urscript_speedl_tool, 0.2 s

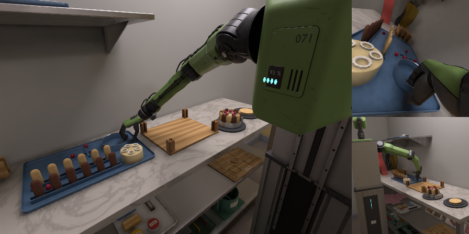R -261 473 834, -20 98 -4, -96 -20 -21, 24, tips 15 27 124, 21 66 125, 4 66 125, -12 67 122. Base. Camera 1323, -1 39 92, 100 3 0

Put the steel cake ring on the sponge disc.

speedl(in_tool([0.000, 0.000, 0.000, 0.00, 0.00, 0.00]), a=5)
rq_move(215)
set_thumb([0.000, 0.010, 0.000])
set_index([0.000, -0.010, 0.000])
set_middle([0.000, -0.013, 0.000])
set_ring([0.000, -0.015, 0.000])
set_base([0.000, 0.000, 0.00])
